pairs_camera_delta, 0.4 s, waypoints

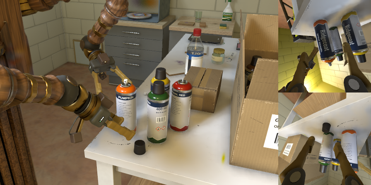R -45 96 739, 63 48 61, -46 -41 79, 58. L -83 -16 902, 48 78 -41, 84 -25 49, 100. Camera 526, 0 -89 -45

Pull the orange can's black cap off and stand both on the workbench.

done
